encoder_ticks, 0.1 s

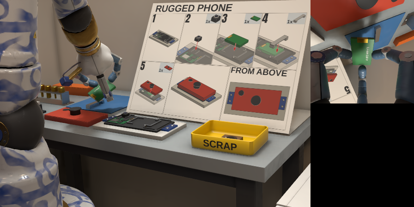R joints -101 -7 -92 131 -40 13 12, 520 42 66, 62 5 -78, 66 50 56, 38, tips 0 -31 133, 25 15 133, -18 11 130. Torso joints 405. Camera -543 -471 329, 91 33 -26, 32 -94 -6
900,1965,1000,3541,1588,2191,2185,38,0,-31,133,25,15,133,-18,11,130,405

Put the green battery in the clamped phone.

1182,1966,1257,3572,1626,2210,2287,23,0,-26,130,21,8,130,-19,11,129,405
